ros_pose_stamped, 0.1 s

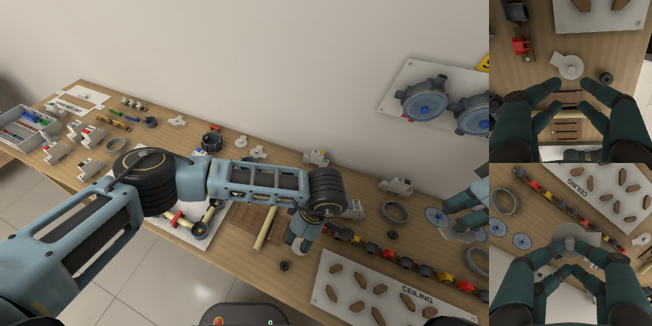R 299 -438 1072, 0 0 -100, -18 98 0, 8, tips 19 -13 130, 19 12 131, -19 6 130, -19 -5 130. L 315 -146 931, 1 0 -100, -88 48 -1, 23, tips 19 19 131, 19 -19 131, -19 -19 131, -19 19 131. Base. Head 0 52. Camera 127 -3 1476, 61 0 -79, 0 -100 0
right_pose: {position: {x: 0.2995, y: -0.4381, z: 1.0715}, orientation: {x: 0.089, y: -0.996, z: -0.002, w: 0.001}}
right_gripper: {position: 0.0082}
right_thumb: {thumb_x: 0.0189, thumb_y: -0.0128, thumb_z: 0.1303}
right_index: {index_x: 0.0186, index_y: 0.0116, index_z: 0.1306}
right_middle: {middle_x: -0.0186, middle_y: 0.0063, middle_z: 0.1302}
right_ring: {ring_x: -0.0186, ring_y: -0.0046, ring_z: 0.1304}
left_pose: {position: {x: 0.3154, y: -0.1457, z: 0.9312}, orientation: {x: -0.510, y: 0.860, z: -0.001, w: 0.003}}
left_gripper: {position: 0.0226}
left_thumb: {thumb_x: 0.0187, thumb_y: 0.0195, thumb_z: 0.1309}
left_index: {index_x: 0.0186, index_y: -0.0194, index_z: 0.1311}
left_middle: {middle_x: -0.0186, middle_y: -0.0195, middle_z: 0.1315}
left_ring: {ring_x: -0.0186, ring_y: 0.0193, ring_z: 0.1312}
base: {forward: 0.0000, left: 0.0000, turn_left: 0.000}
head: {pan: -0.001, tilt: 0.909}

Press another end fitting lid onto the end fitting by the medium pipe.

right_pose: {position: {x: 0.2997, y: -0.4377, z: 1.0716}, orientation: {x: 0.089, y: -0.996, z: -0.002, w: 0.001}}
right_gripper: {position: 0.0000}
right_thumb: {thumb_x: 0.0189, thumb_y: -0.0049, thumb_z: 0.1271}
right_index: {index_x: 0.0186, index_y: -0.0028, index_z: 0.1244}
right_middle: {middle_x: -0.0186, middle_y: -0.0062, middle_z: 0.1240}
right_ring: {ring_x: -0.0186, ring_y: 0.0079, ring_z: 0.1241}
left_pose: {position: {x: 0.3163, y: -0.1448, z: 0.8896}, orientation: {x: -0.506, y: 0.862, z: -0.002, w: -0.003}}
left_gripper: {position: 0.0228}
left_thumb: {thumb_x: 0.0187, thumb_y: 0.0193, thumb_z: 0.1317}
left_index: {index_x: 0.0186, index_y: -0.0197, index_z: 0.1314}
left_middle: {middle_x: -0.0186, middle_y: -0.0194, middle_z: 0.1315}
left_ring: {ring_x: -0.0186, ring_y: 0.0193, ring_z: 0.1316}
